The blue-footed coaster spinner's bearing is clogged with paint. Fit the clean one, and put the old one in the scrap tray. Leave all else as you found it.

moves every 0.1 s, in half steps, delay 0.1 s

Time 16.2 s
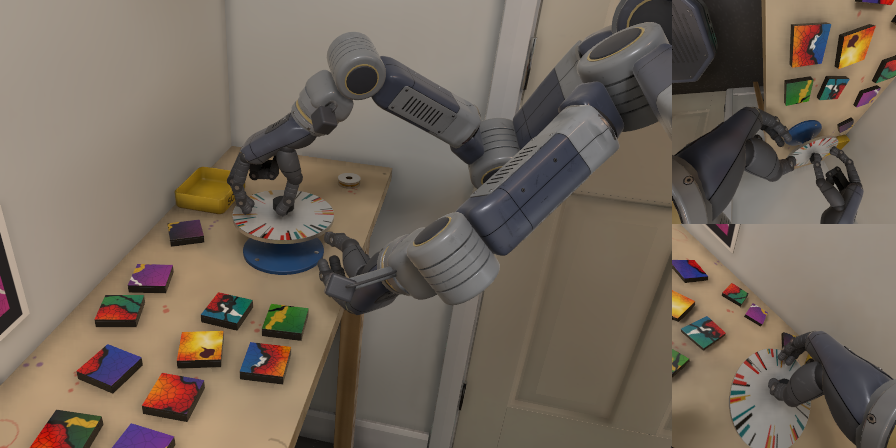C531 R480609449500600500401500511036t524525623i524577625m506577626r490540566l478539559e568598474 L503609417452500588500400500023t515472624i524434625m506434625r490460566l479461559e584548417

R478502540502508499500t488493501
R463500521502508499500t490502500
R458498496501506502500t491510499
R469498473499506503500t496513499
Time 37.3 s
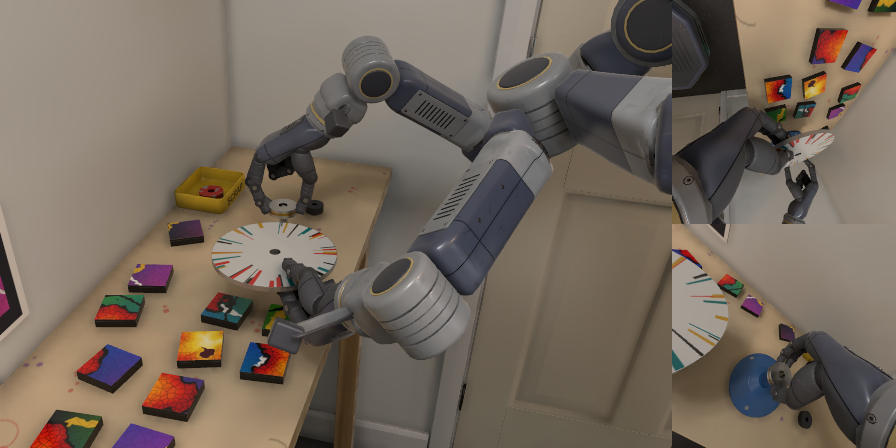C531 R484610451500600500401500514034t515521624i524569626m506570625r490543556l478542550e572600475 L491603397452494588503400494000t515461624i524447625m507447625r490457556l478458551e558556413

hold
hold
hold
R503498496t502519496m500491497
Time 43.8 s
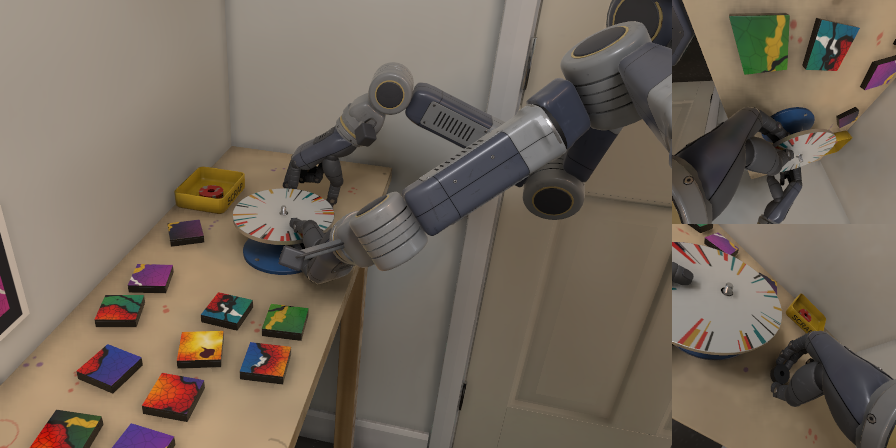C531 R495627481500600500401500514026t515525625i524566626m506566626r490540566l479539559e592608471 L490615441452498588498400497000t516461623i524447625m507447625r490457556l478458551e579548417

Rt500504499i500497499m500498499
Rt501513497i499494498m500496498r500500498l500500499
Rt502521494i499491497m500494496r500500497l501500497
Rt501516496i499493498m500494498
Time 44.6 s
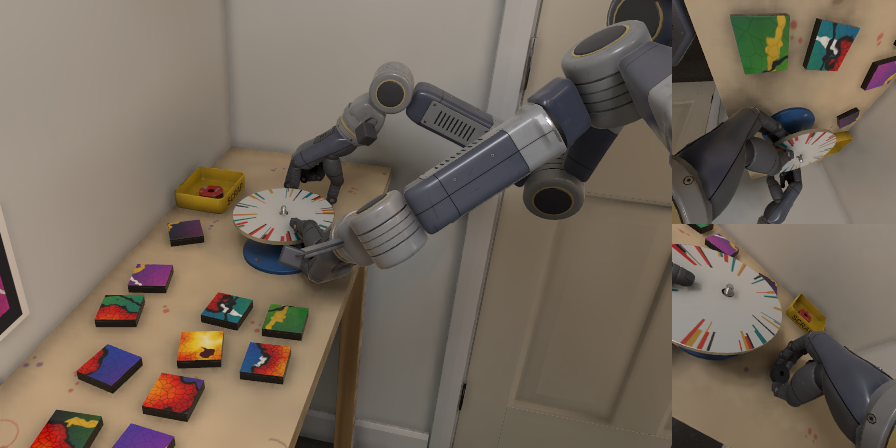C531 R496626481500600500401500514023t514526624i525564626m507565625r490540561l479539555e592608471 L490615441452499588497400498000t516461623i524447625m506446625r490457556l478458551e579548417

R502438499i498490497l500500498 Lt500502500i500498500m501498500
R500424496500498500500t503517496m499492497r500501497 L504500494t501503499i500497499m500497499
R499420489500494500500l500501498 L511500481t501503499i500496499m500497499
R495426480500490500500 L519498466t500510500i500489500m500490500r500502504l501502503
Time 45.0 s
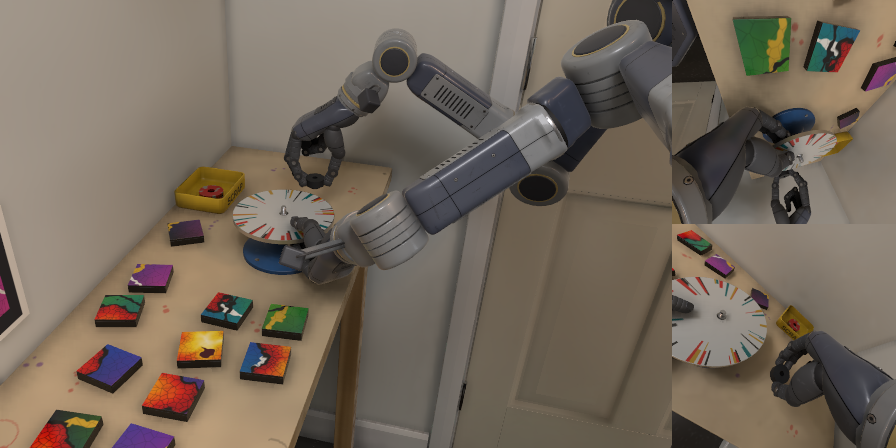C531 R495612481500600500401500512023t515526624i524564626m506564625r490540558l479539553e587605476 L491615440452499588497400497006t516465623i524444625m507443625r490457556l478458551e579548417

R488452463500480500500t502518495r500501499e466474530 L527498451t499508501i500491501m500491500r500501504l501503505
R484476445500472500500t502519495i498489497l500501499e474480520 L532498439t499505501r500502507l500501503
R481490440500468500500r500501499 L536490433l501502503
R480494438500466500500t502520494i498489496r499501499 L536478433r500500504l501501504
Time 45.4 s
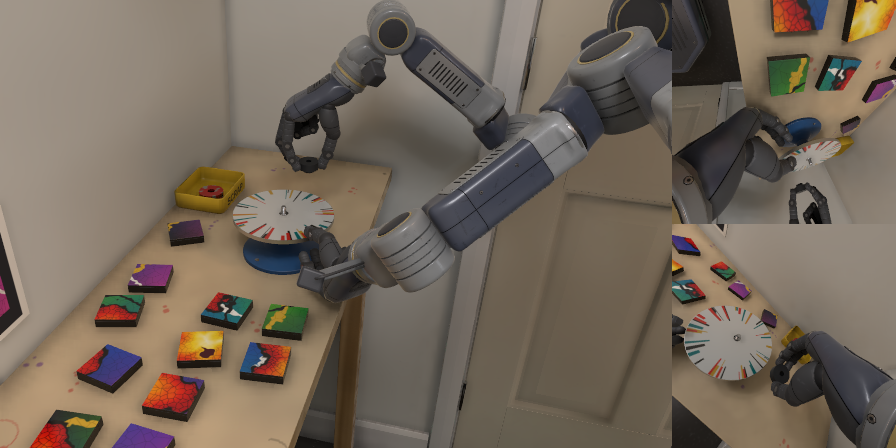C531 R492603472500600500400500496023t515526624i524564626m506564625r490541557l478541551e580599483 L497615429452500588497400498023t515473624i524435626m507434625r490459561l478460555e581550417

R481496440500468500500m500492496r499501499l500501500 L536466433r500500502l501501504
R482496442500470500500i498488496r499501499 L537458435r500500502
R483502444500480500500t502521494 L535456440r500500502
R485508447500490500500 L530462445r500500502l500500501
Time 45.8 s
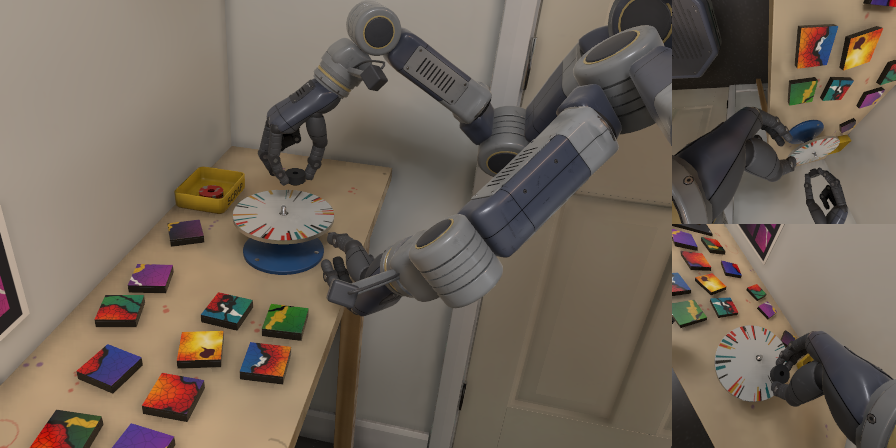C531 R488602460500600500404500473023t515526624i524564626m506564625r490542556l478542551e574596483 L505607414452500588497400498023t515472624i524435626m507434625r490459565l479461559e583549417

R487512455 L523470457
R489510465 L516480470501500502500
R495506480499500503500 L508488485
L504496494
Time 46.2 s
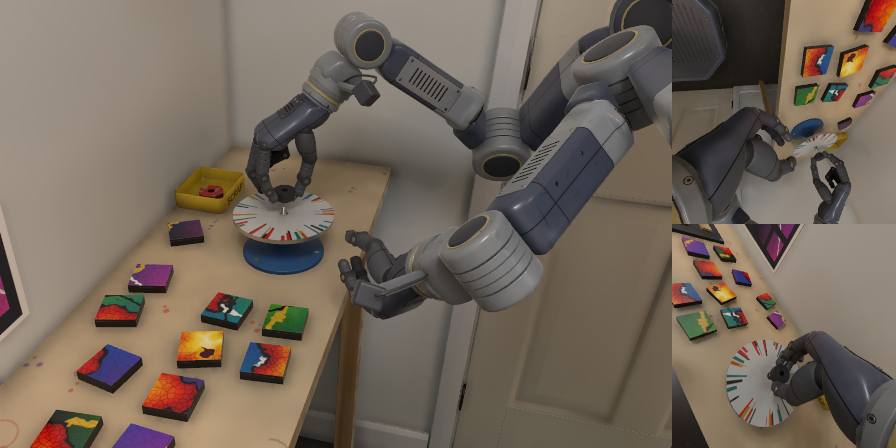C531 R485605452501600500405501470023t515526624i524564626m506564625r489542556l478542551e570596480 L509602407452499588497400498023t515472624i524435626m507434625r490459566l478461559e582549417

hold
hold
hold
R502502499
R502506499
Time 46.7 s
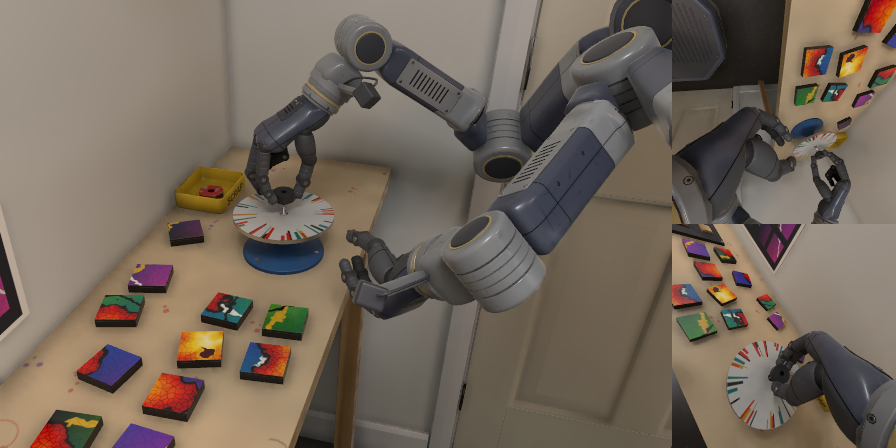C531 R485605451500600500405500470023t515526624i524564626m506564625r489542556l478542551e571597480 L509601406452499588497400497023t515472624i524435626m507434625r490459566l478461560e582550417

R502506499
R502506499
R502506499
R501506497
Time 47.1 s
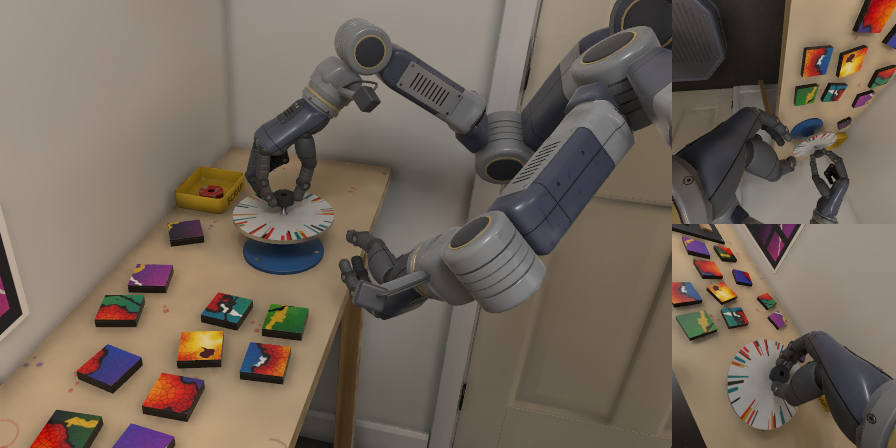C531 R485607451500600500405499470023t515526624i524564626m506564625r489542556l478542551e571597480 L509601406452499588497400497023t515472624i524435626m507434625r490459566l478461560e582550417

R501506497
R502510499
R502508499
R502506499
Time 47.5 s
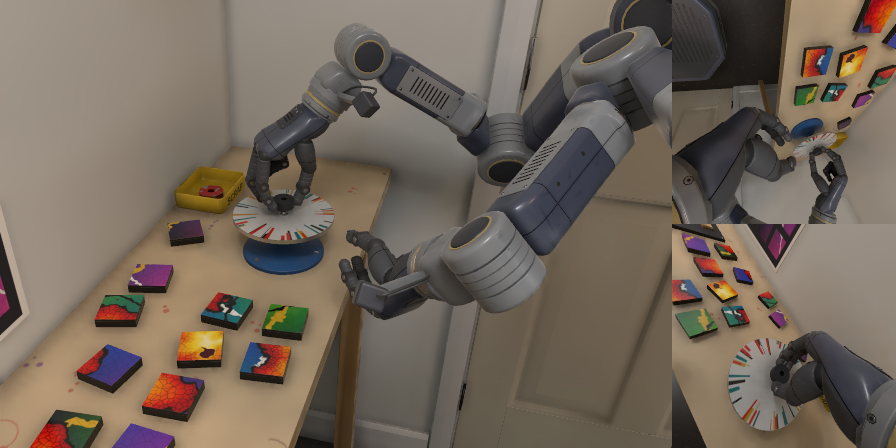C531 R485608451500600500405500470023t515526624i524564626m506564625r489542556l478542551e572598479 L509601406452499588497400497023t515472624i524435626m507434625r490459566l478461560e582550417

hold
hold
hold
R501504497501500497500t501510498i499494499m500496499
Rt500501500i500500501m500500501
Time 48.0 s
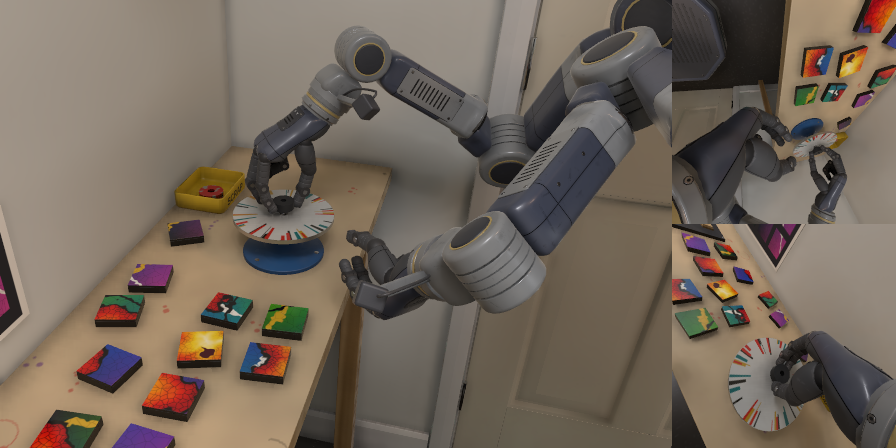C531 R485609451499600500405499470023t515526624i524565626m506564625r489542556l478542551e572598479 L509601406452499588497400497023t515472624i524435626m507434625r490459566l478461560e582550417

Rt500499500i500502500m500502500
R503506496t500498500i500503500m500503500
R503504496t500497499i500504499m500504499
R499498494t500493500i500509500m500508500r500499502l500499501
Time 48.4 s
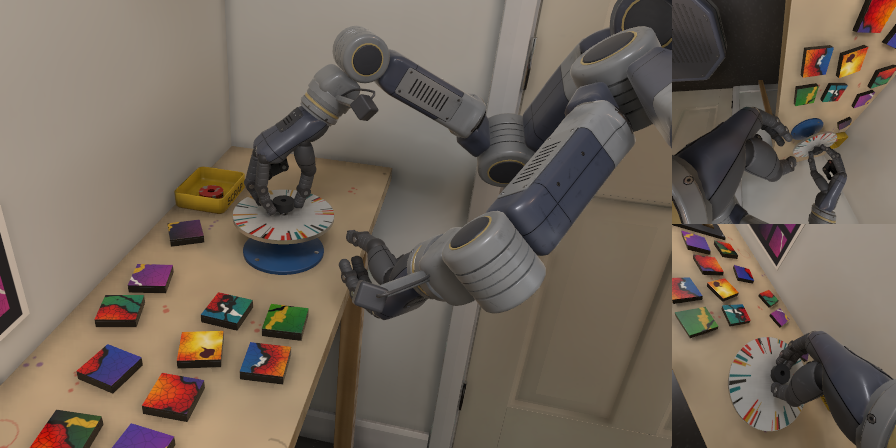C531 R485609451500600500405500470026t515525625i524566626m506566625r489542556l478542551e572598479 L509601406452499588497400497023t515472624i524435626m507434625r490459566l478461560e582550417

R486494476t500493500i500509500m500509500r501497503l501498505
R472494458t500495500r500498506l500499503
R463496462i500502499m500503500r500499504l501499506
R459496480t500504500r500500503l501499504
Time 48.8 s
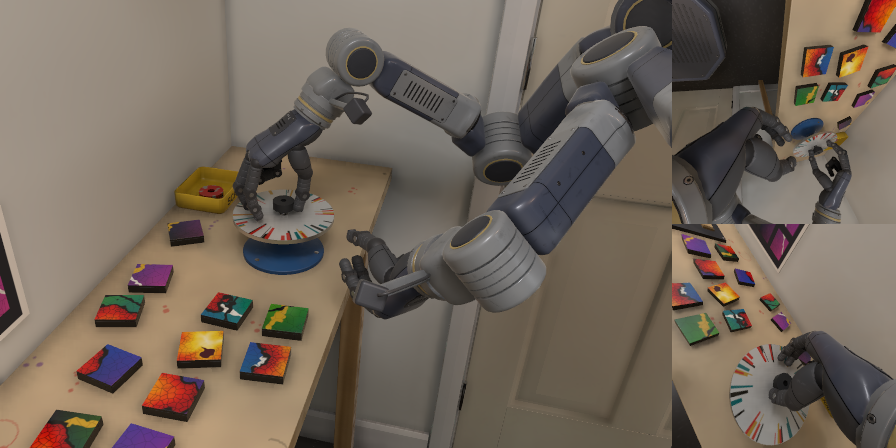C531 R483609448501600500405501470044t515515625i524575626m506575625r490540558l478540554e569597478 L509601406452499588497400497023t515472624i524435626m507434625r490459566l478461560e582550417

R462498504t499507500r500500502
R468498525t497508499r500500502l500500502e484482513
R484498539t495506499r500500502l500500502e498488519
R505500547t493502499r500500502
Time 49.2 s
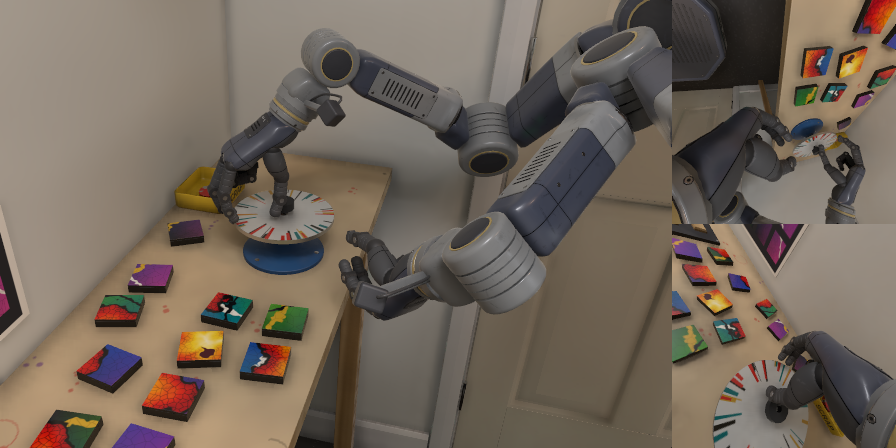C531 R474609445501600500405501470042t520519624i524576625m506576625r490540563l479539558e563593478 L509601406452499588497400497023t515472624i524435626m507434625r490459566l478461560e582550417

R527500536t493498500r500500502
R541502520t494494501
R543502496t498491502
R537502475t501489502
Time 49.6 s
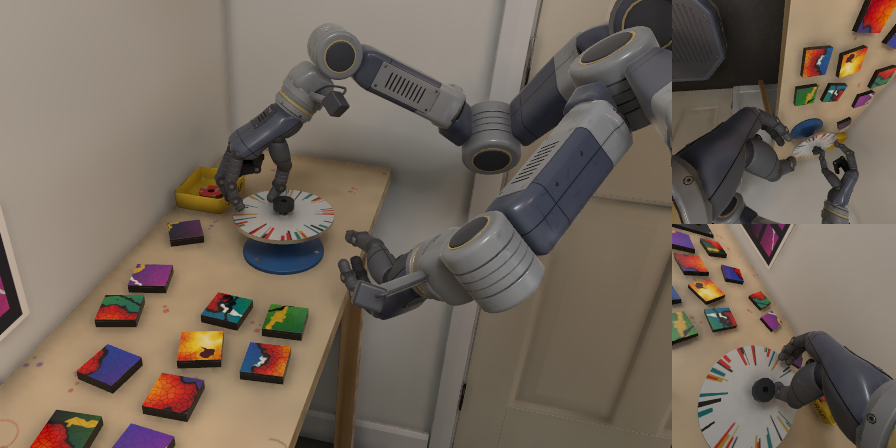C531 R476609452500600500405500470034t512527622i524576625m506576625r490540565l478539560e567594481 L509601406452499588497400497023t515472624i524435626m507434625r490459566l478461560e582550417

R521502461t505490501
R501500453t509494501
R480500461t511501501
R466500477t510508501
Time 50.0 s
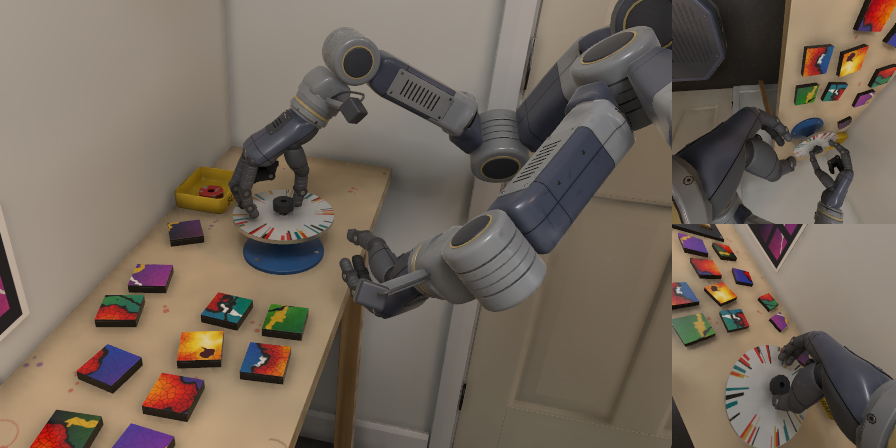C531 R481609447501600500405501470053t508508624i524576625m506576625r490540566l479539560e568596478 L510601407452499588497400497023t515472624i524435626m507434625r490459566l478461560e582550417

R461500502t506512500
R467498523t501513499
R486498538t497511499
R506500544t493506499
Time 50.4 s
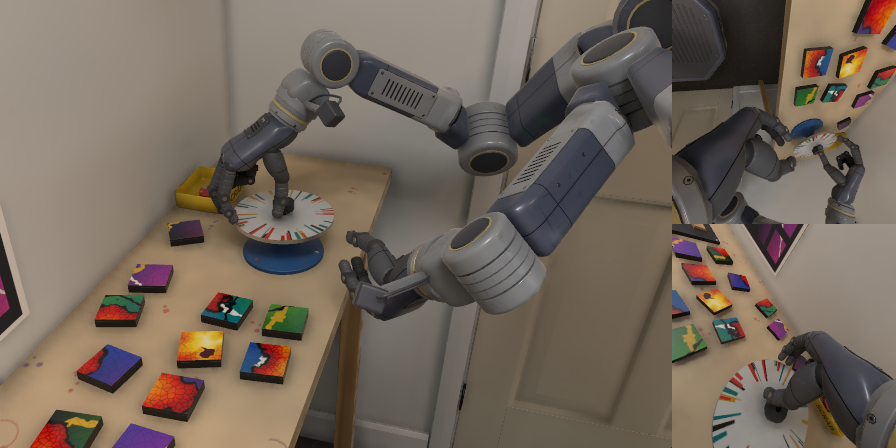C531 R474609445501600500405501470045t523516624i524576625m506576625r490540566l479539560e563593478 L509601406452499588497400497023t515472624i524435626m507434625r490459566l478461560e582550417

R525500537t491500500
R540502522t491494501
R544504498t494488502
R539502476t499484503
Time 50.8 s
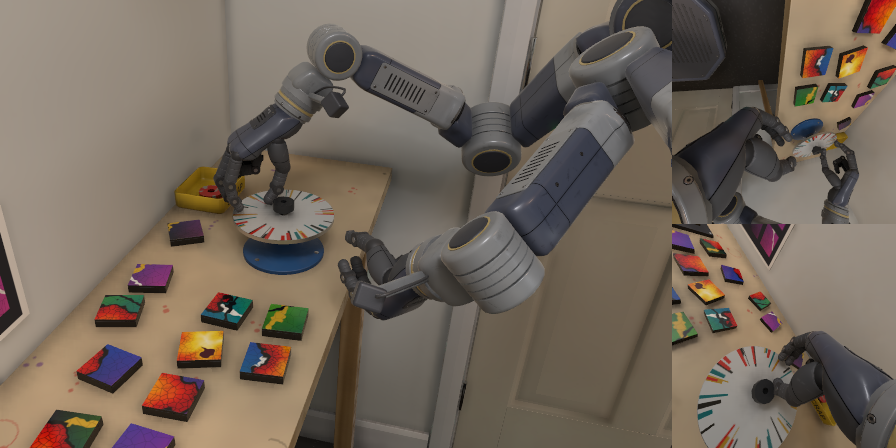C531 R475609452500600500405500470030t516531622i524576625m506576625r490540566l479539560e567594480 L509601406452499588497400497023t515472624i524435626m507434625r490459566l478461560e582550417

R524502459t504485502e506506495
R504502451t510490502
R482500460t513498501
R464500478t511505501
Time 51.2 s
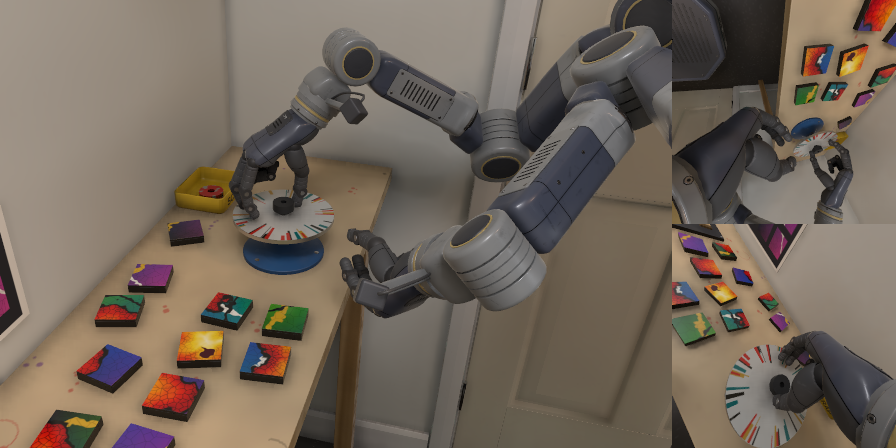C531 R481610447500600500405500470053t508508624i524576625m506576625r490540566l479539560e568596479 L510601407452499588498400497023t515472624i524435626m507434625r490459566l478461560e582550417

R461500502t507509500
R467500523t501512500
R485498537t496512499
R504500545t494508499
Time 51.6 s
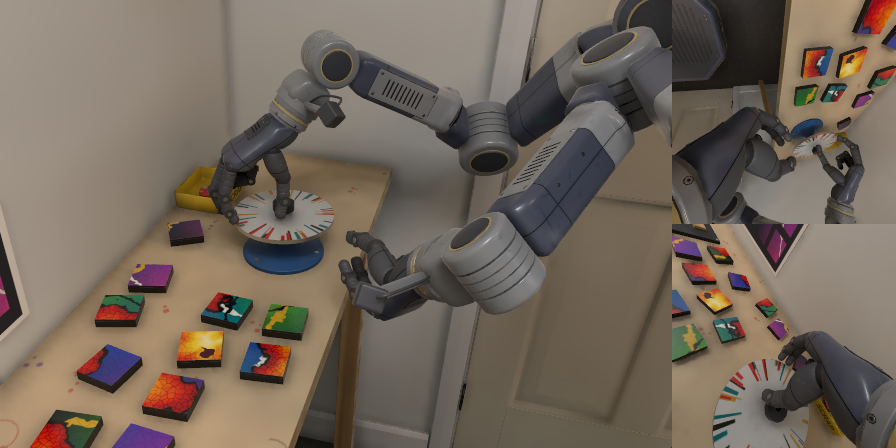C531 R474610445501600500405501470048t525513625i524576625m506576625r490540566l479539560e563593478 L509601406452499588497400497023t515472624i524435626m507434625r490459566l478461560e582550417

R525500537t491501500
R541502524t489494501
R545504500t491487502
R542504477t495481503 L504498498
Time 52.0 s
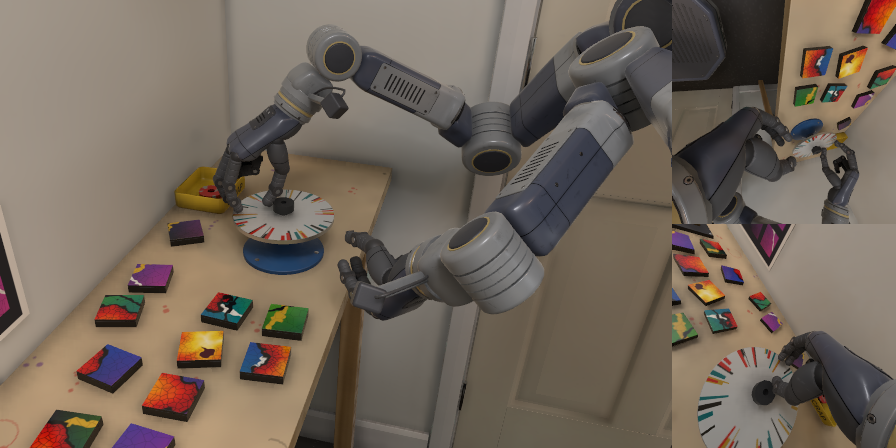C531 R476609452500600500404500470027t516534621i524576625m506576625r490540566l479539560e567594480 L509601406452499588497400497023t515472624i524435626m507434625r490459566l478461560e582549417

R525504461t502481502
R504504451t509485502
R481502458t513494501
R468500471t512503501
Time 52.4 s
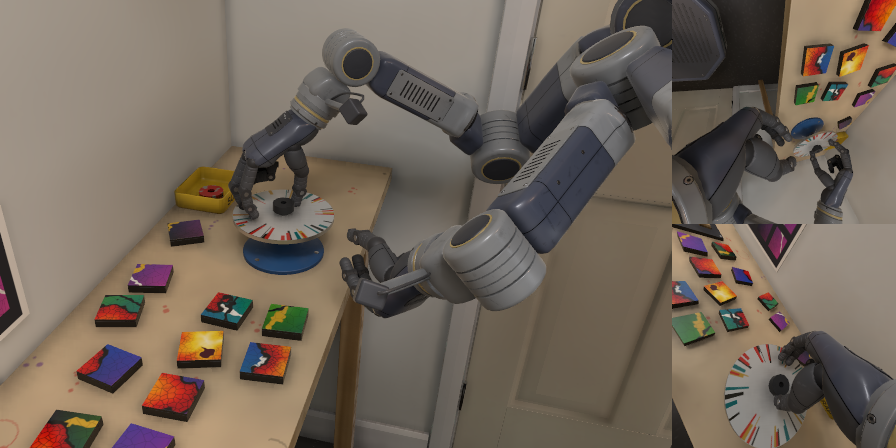C531 R481610447500600500405501470054t506507624i524576625m506576625r490540566l479539560e568596478 L510601407452499588498400497023t515472624i524435626m507434625r490459566l478461560e582550417

R472498476t510511501
R490500476t505514500
R527500491t500510500e518510504
R556498514t497506500
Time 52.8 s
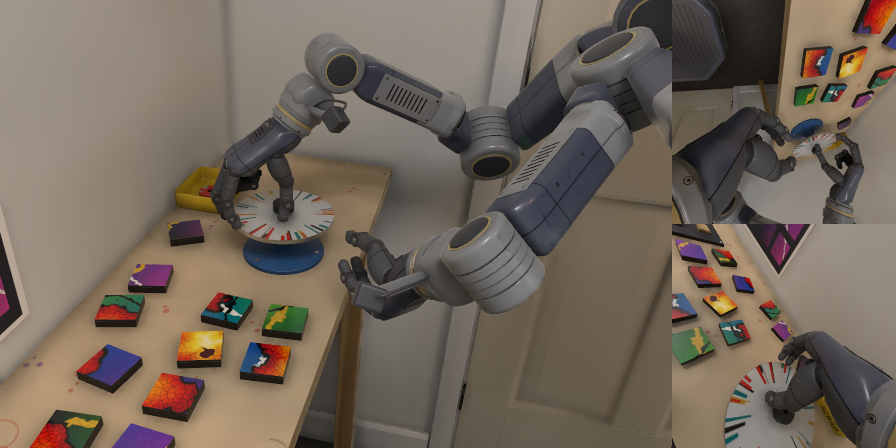C531 R476610441501600500405501470049t519512625i524576625m506576625r490540566l479539560e564594476 L509602406452499588497400497023t515472624i524435626m507434625r490459566l478461560e582550417

R548496543t496503500
R526496556t497501500
R508496538
R504498512
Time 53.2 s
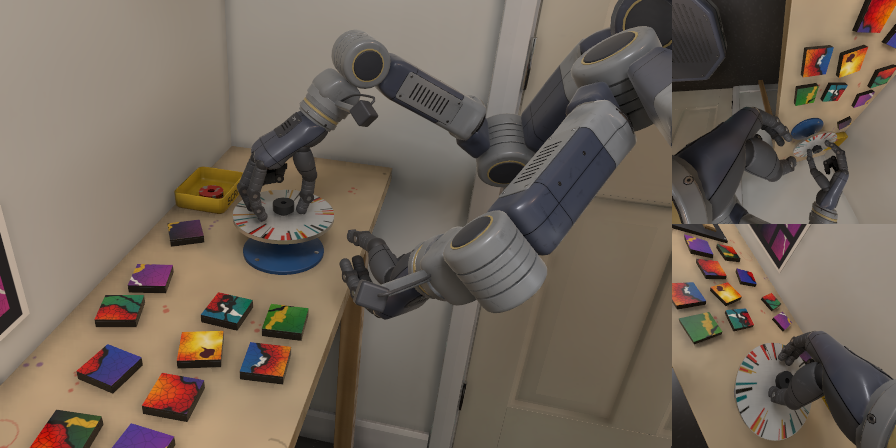C531 R485610449500600500405500470043t516518624i524576625m506576625r490540566l479539560e572598479 L509601406452499588497400497023t515472624i524435626m507434625r490459566l478461560e582550417

hold
hold
Rt500504500i500497500m500496500
Rt500505500i500496500m500495500
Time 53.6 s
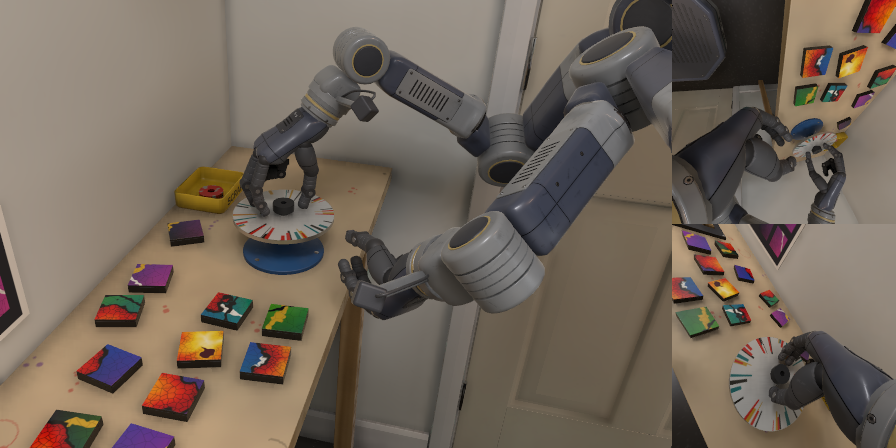C531 R485610451500600500405500470043t515518624i524576625m506576625r490540566l479539560e572598479 L509601406452499588497400497023t515472624i524435626m507434625r490459566l478461560e582550417

Ri500496500
Rt500504500i500496500m500495500
Rt500504500i500496500m500495500
Rt500504500i500496500m500495500
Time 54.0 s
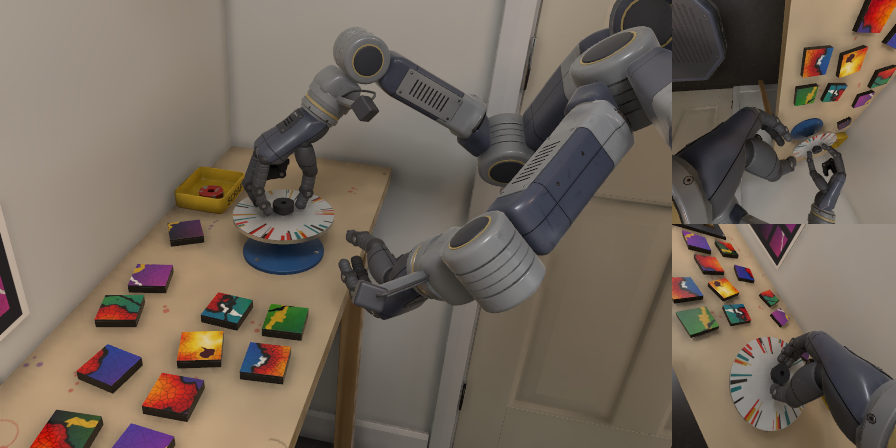C531 R485610451500600500405500470034t515522625i524572625m506571625r490540566l479539560e572598479 L509601406452499588497400497023t515472624i524435626m507434625r490459566l478461560e582550417

Rt500504500i500496500m500495500
Rt499500500i500496500m500495500
Rm500501500
Ri500496501m500501500
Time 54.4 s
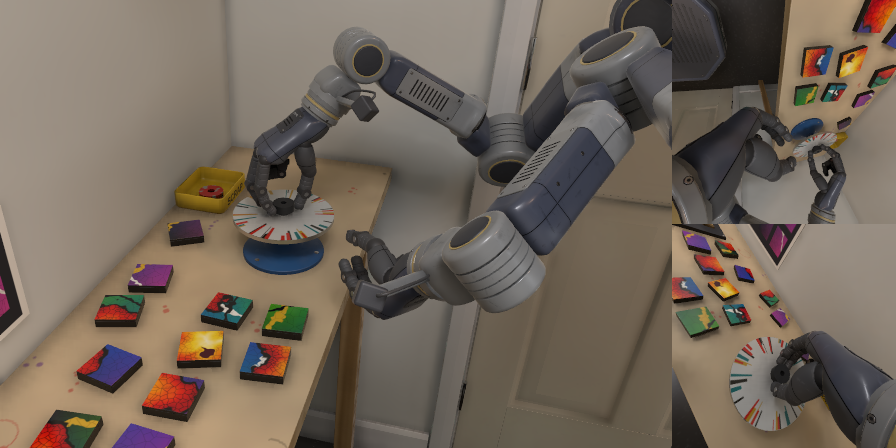C531 R485610451500600500405500470026t516525625i524567625m506566626r490540566l479539560e572598479 L509601406452499588497400497023t515472624i524435626m507434625r490459566l478461560e582550417

Ri500496500
Rt500507499i499499500m500496499l500500499
Rt501516496i499495498m500492497r500501498l500500497
Rt501518495i499494497m500491497r500500497l501500497
Rt502520494i499491497m500490496
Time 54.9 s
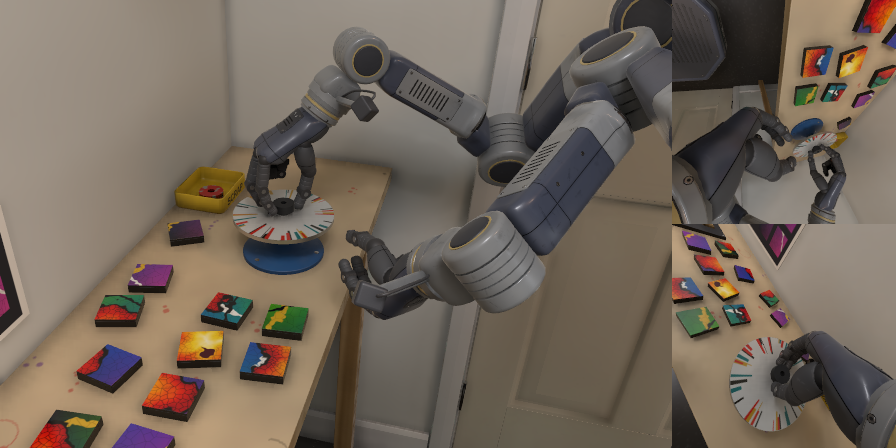C531 R485610451501600500405500470024t515526625i524565626m506566625r490540565l478539559e572598479 L509601406452499588497400497023t515472624i524435626m507434625r490459566l478461560e582550417

Rt502522493i498490497m499489496r500500497l501501498
R499498498501502502500t502524492i498489496m499488495r500500497l501500498
R499498498501514502500l500500498
R500498500500526500500t502526491i498488496m500488495r500500497l500500498
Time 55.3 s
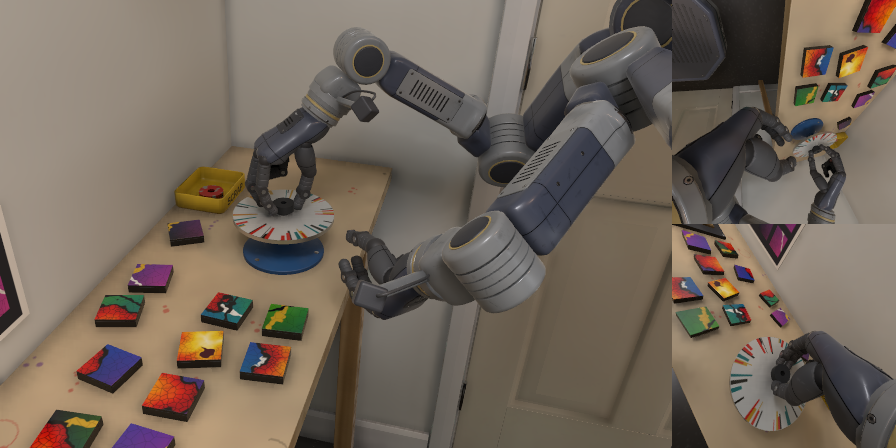C531 R485610451500600500405500470022t516527624i524565625m506565625r490540562l479540556e573598479 L509601406452499588497400497023t515472624i524435626m507434625r490459566l478461560e582550417

R500498500500532500500t503529489i498487496m500486494l500500498
R500498500500534500500t505532487i498486495m499484493r500501497l500501498
R500498500500536500500t507533486i498486495m498483492l500501498
R501498502501536502500r500501498
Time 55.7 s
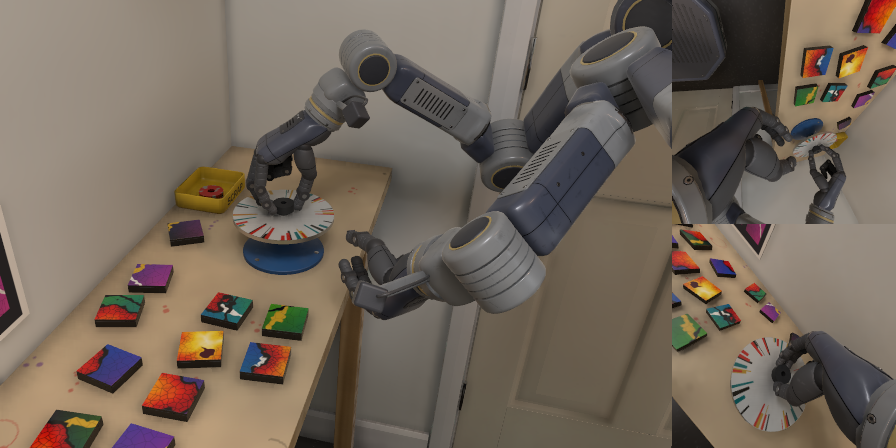C531 R485610450500600500400500492022t512528624i524563624m507566625r490540559l479540553e572600476 L509601406452499588497400497023t515472624i524435626m507434625r490459566l478461560e582550417

R501498502501534502500r500501499l500501499
R499498503502534499500
R499498503502536499500t510533487m500481492r499501499l500501499
R502498504500536500500e484494495
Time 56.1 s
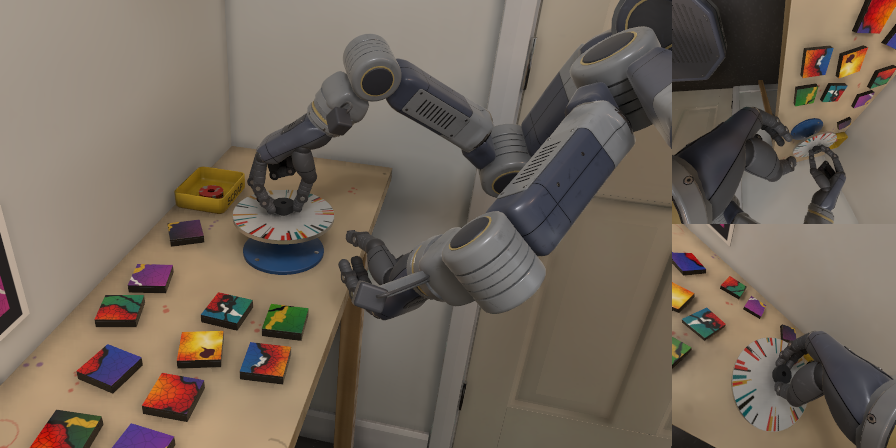C531 R485610450500600500401500513021t510528624i524562624m505566625r490541557l478541552e571600473 L509601406452499588497400497023t515472624i524435626m507434625r490459566l478461560e582550417

R502498504500536500500t513533486r500501499
R502498504500536500500
R502498504500536500500
R502498504502538499500t515533486r500501500
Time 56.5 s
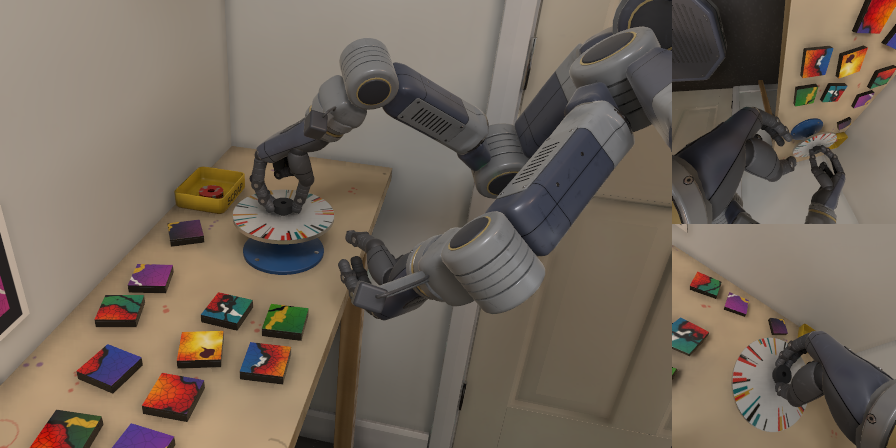C531 R485610450500600500407500538021t509528623i524562624m507567625r490542556l478542551e568600471 L509601406452499588497400497023t515472624i524435626m507434625r490459566l478461560e582550417

R504498504502538499500t517533486m498480491
R504498504500536500500t519533486
R505498506500524500500t520533486m497478490
hold
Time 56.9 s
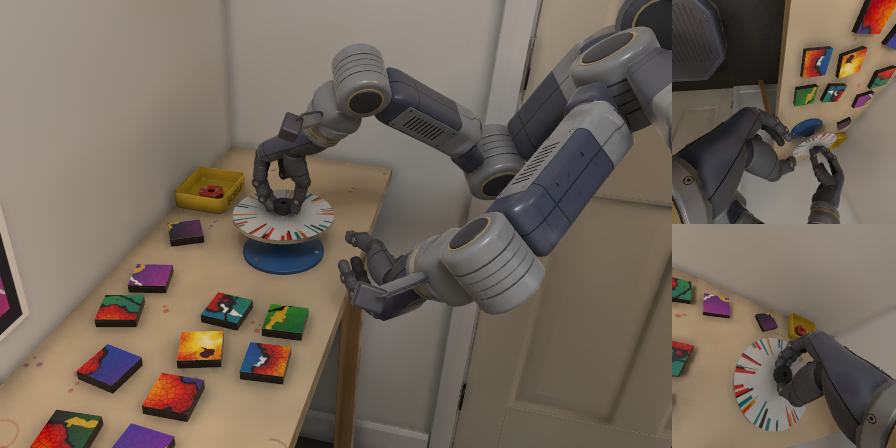C531 R484610450500600500419500559020t507529623i525561624m508568626r490543556l478542551e564598468 L509601406452499588497400497023t515472624i524435626m507434625r490459566l478461560e582550417

Rt522533486
hold
Rt516525491i497491496m500484493
R503496505t506509498i499497499m500494498
Rt499499500i500501500m500501500
Rt500498500i500502500m500502500
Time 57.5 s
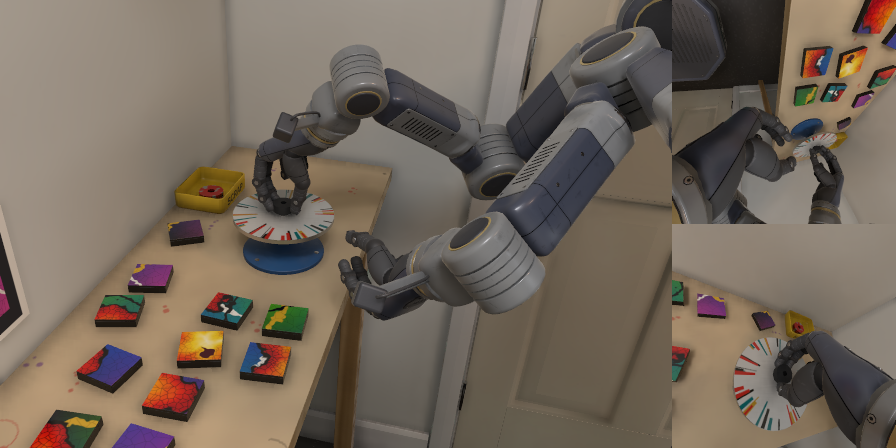C531 R485610450500600500423500564020t507529623i526561624m505568625r490543556l478542551e564598468 L509601406452499588497400497023t515472624i524435626m507434625r490459566l478461560e582550417

R503492505t501497500i500504500m500503500
R503476505t501496500i499504500m500504500
R505458502t505487501i499513501m500511500r500498503l500498504
R514440497t506486501i498515501m501510500r500497504l500499503
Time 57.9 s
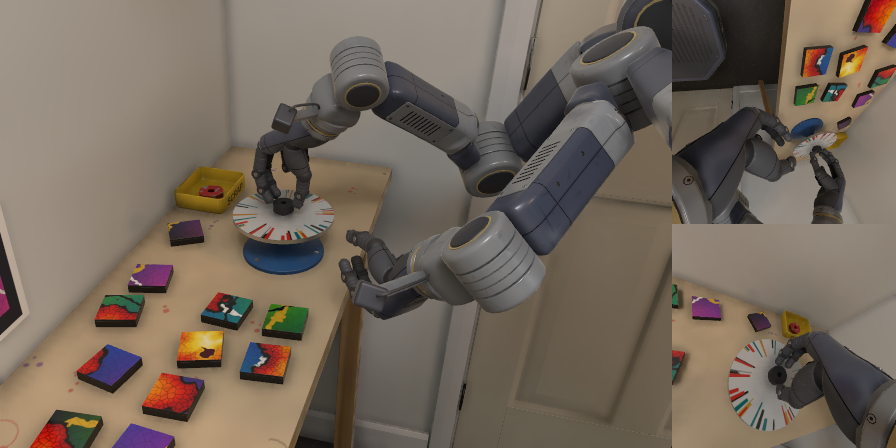C531 R485606451500600500424500565029t507525623i526566624m505572626r490543556l478542551e563597468 L509601406452499588497400497023t515472624i524435626m507434625r490459566l478461560e582550417

R524430495t506490501m501506500r500499505l501498506e471474510
R531444495t504497500r500499503l500500503e479478513
R531462496l500500503e485464546
R530468492498498501500r500500502l500500502e478416603
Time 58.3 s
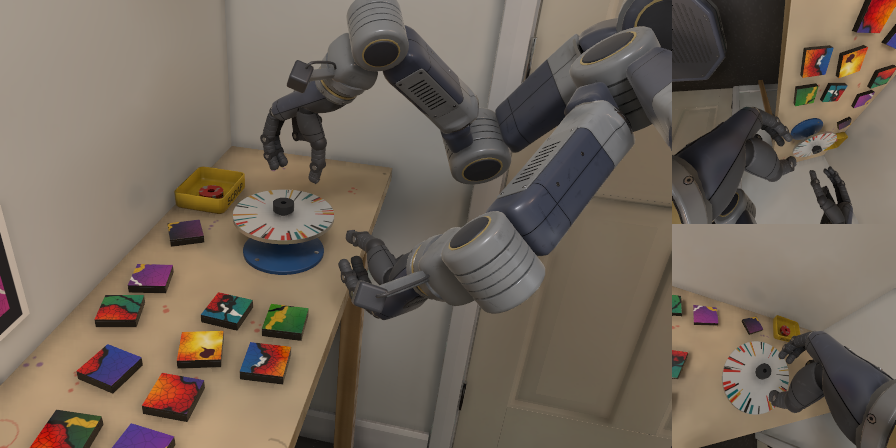C531 R490594450500600500424500565052t514513624i524580625m506580626r490541562l478540556e558593470 L509601406452499588497400497023t515472624i524435626m507434625r490459566l478461560e582550417

R533476499500500500500r500500502e482388621
R542480504501502497500r500500502e492398591
R553468498r500500502l501500501e496394573
R560460495r500500502e499392561
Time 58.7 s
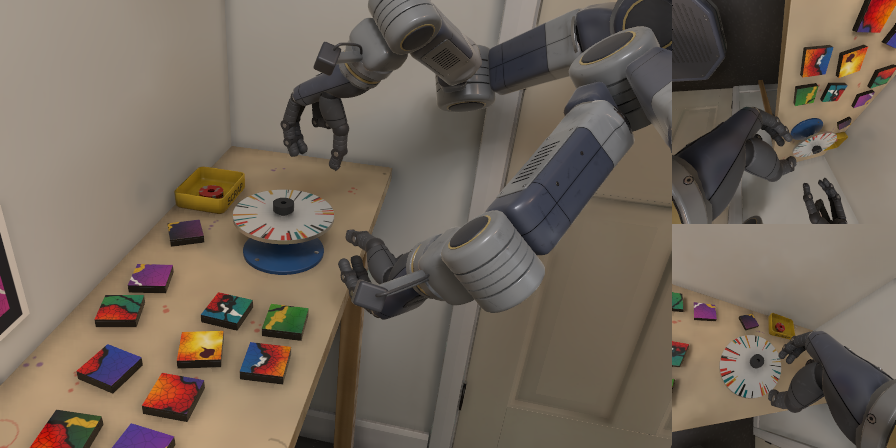C531 R498588450499600500424499565052t514513624i524580625m506580626r490540564l478540558e554573491 L509601406452499588497400497023t515472624i524435626m507434625r490459566l478461560e582550417

R552466496r500500502e503416541
R534478496499500498500l500499501e503446523
R516490496e500472509
hold
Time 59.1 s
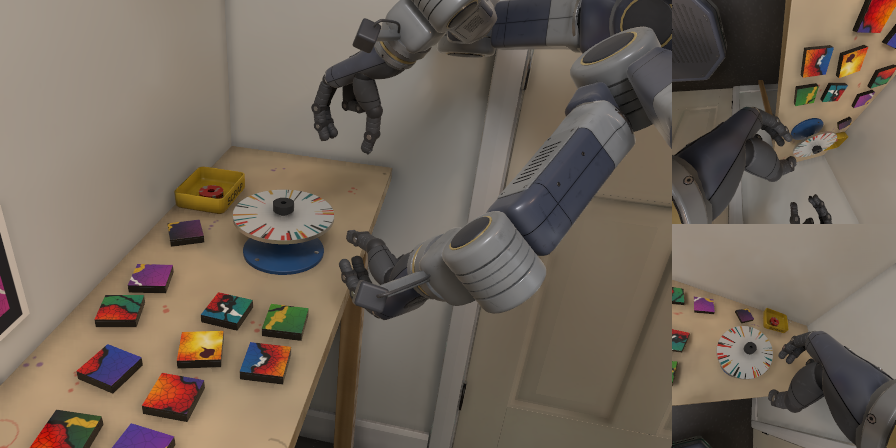C531 R507582450499600500424499565052t514513624i524580625m506580626r490540566l479539559e555555501 L509601406452499588497400497023t515472624i524435626m507434625r490459566l478461560e582550417

hold
hold
hold
R501498497
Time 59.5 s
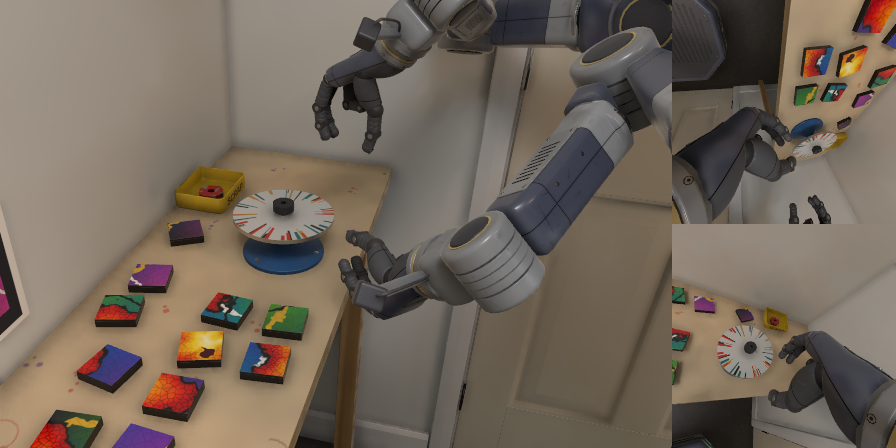C531 R507582450500600500424500565052t514513624i524580625m506580626r490540566l479539560e555554501 L509601406452499588497400497023t515472624i524435626m507434625r490459566l478461560e582550417

hold
hold
hold
hold
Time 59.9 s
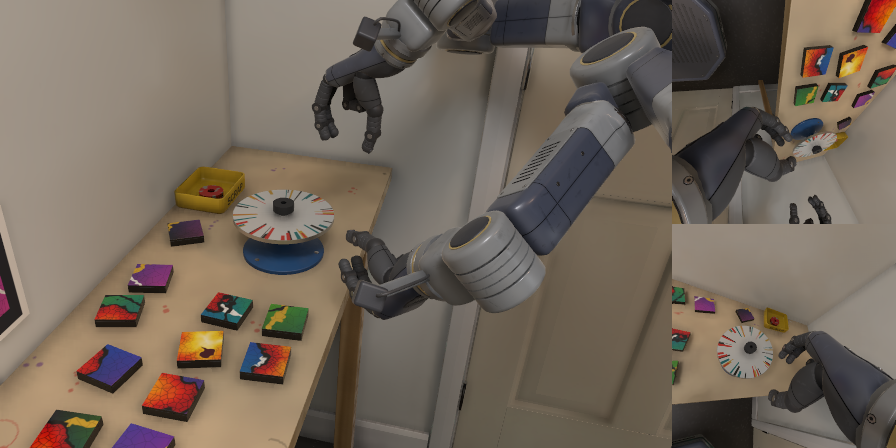C531 R507582450500600500424500565052t514513624i524580625m506580626r490540566l479539560e555554501 L509601406452499588497400497023t515472624i524435626m507434625r490459566l478461560e582550417

hold
hold
hold
hold
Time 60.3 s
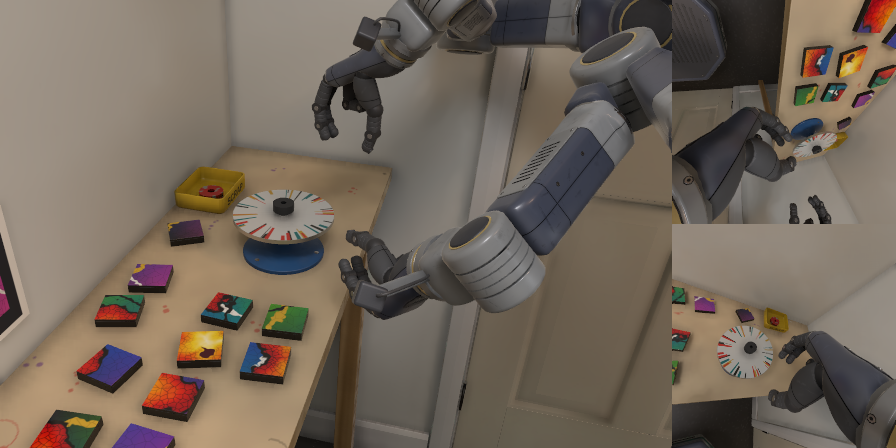C531 R507582450500600500424500565052t514513624i524580625m506580626r490540566l479539560e555554501 L509601406452499588497400497023t515472624i524435626m507434625r490459566l478461560e582550417

done
